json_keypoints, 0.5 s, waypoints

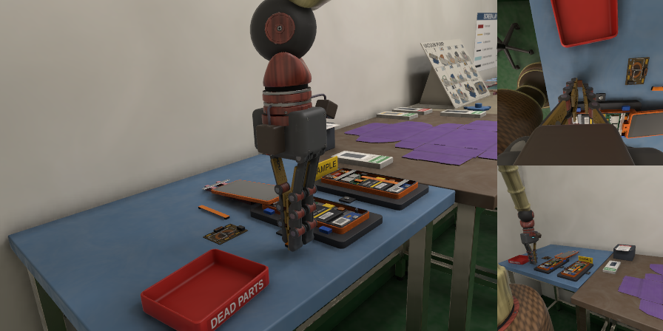R 291 425 833, 0 -1 -100, 92 39 0, 10. Base. Camera -174 650 1088, 91 -32 -28, -35 -93 -8
{"arm": {"points": [291.4, 425.4, 953.2, 277.6, 419.0, 833.2, 304.9, 430.5, 833.1]}, "base": [0.0, 0.0, 0.000]}

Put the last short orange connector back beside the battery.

{"arm": {"points": [316.0, 406.5, 975.7, 302.2, 406.5, 855.7, 329.5, 404.9, 855.7]}, "base": [-0.1, 0.0, 0.000]}
